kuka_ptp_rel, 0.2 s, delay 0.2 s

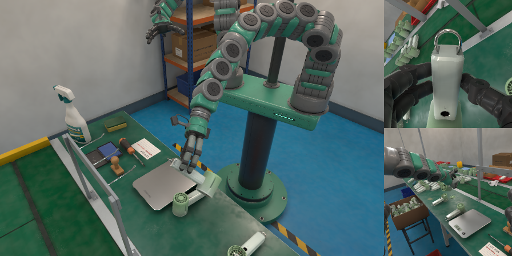R joints 75 3 21 32 33 29 -30, 363 -370 422, 71 70 -7, 70 -71 -11, 126, tips 0 -75 146, 12 74 147, -12 74 147. L joints 7 9 -35 20 18 6 85, 798 31 236, 81 19 -55, -35 -60 -72, 24, tips 0 20 145, 12 -22 146, -12 -22 146. Camera 1198 333 756, -66 -45 -61, -56 83 -1

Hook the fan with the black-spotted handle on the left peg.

L: PTP_REL {A1 -4.21, A2 0.98, A3 4.62, A4 1.61, A5 3.83, A6 -4.40, A7 4.47}
L: GRIP(9.8)
L: SET_middle({middle_x 0.0, middle_y 1.1, middle_z -0.7})
